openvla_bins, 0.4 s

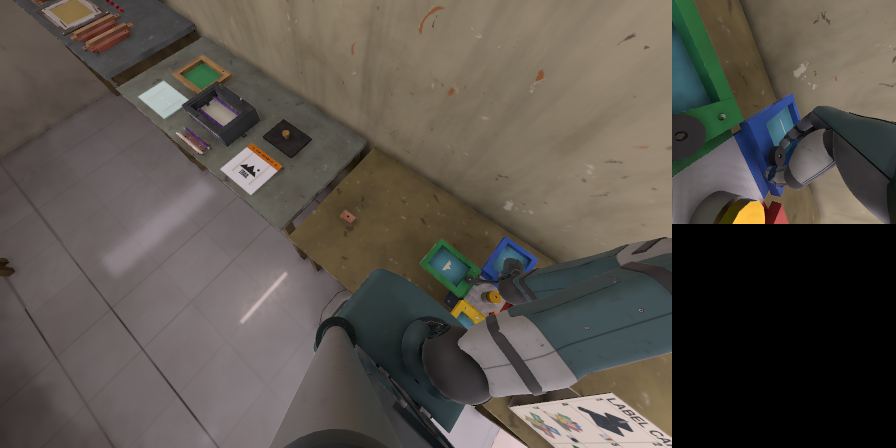R 580 186 768, 37 55 75, 53 -79 32, 21, tips 15 21 124, 15 72 125, 6 43 75. Base. Camera 1726, 0 -36 -93

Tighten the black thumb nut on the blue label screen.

128 128 128 128 128 128 30 128 130 128 128 124 128 128 128 128 128 128 128
